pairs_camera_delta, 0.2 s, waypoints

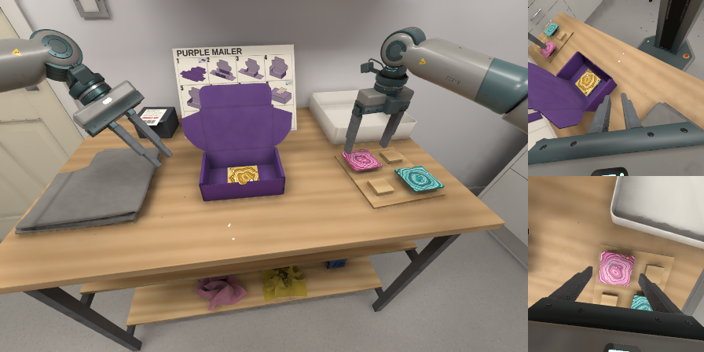R 303 -90 667, 0 74 68, 97 -17 18, 109. L -246 -44 539, 56 70 44, -53 71 -46, 25. Base. Camera 461, 0 -74 -67

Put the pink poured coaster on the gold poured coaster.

R: position x=+2 y=+22 z=+21 rotation rx=+0.0 ry=+0.2 rz=+0.4 grip=-3 | L: position x=+0 y=+0 z=+0 rotation rx=+0.2 ry=+0.1 rz=+0.5 | base forward=+1 left=+0 turn_left=+0.0
